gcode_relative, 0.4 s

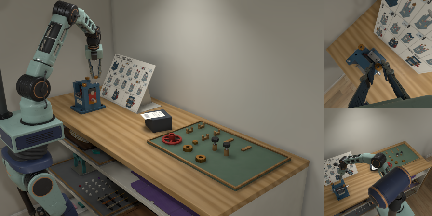R 532 360 220, 17 29 -94, 87 -50 0, 25. Base. Camera -519 -1542 830, 59 72 -36, 77 -63 -1

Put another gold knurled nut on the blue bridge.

G91 G1 X1.0 Y1.2 Z-12.0 A0.0 B0.0 C0.0 S15.4
